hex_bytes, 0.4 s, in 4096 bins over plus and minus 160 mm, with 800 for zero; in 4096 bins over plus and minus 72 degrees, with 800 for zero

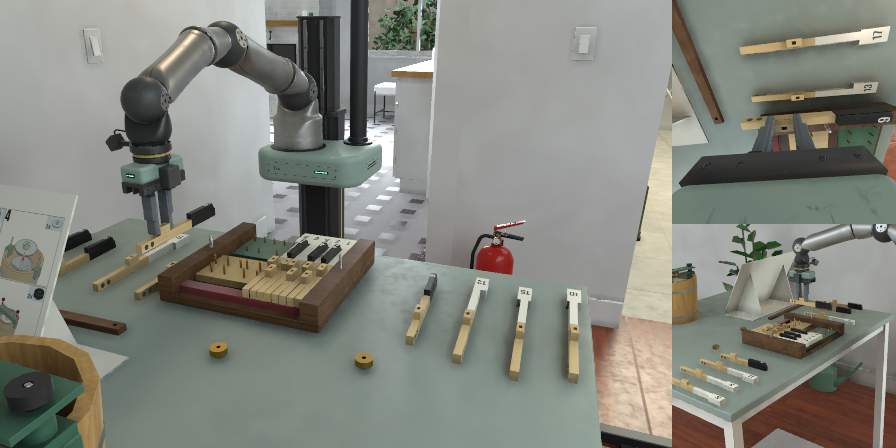R -320 343 931, 0 100 0, 39 0 92, 25. Base. Camera 464, 0 34 94, 100 0 0

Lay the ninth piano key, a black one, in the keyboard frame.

3378938038077F87DFE1A800800800
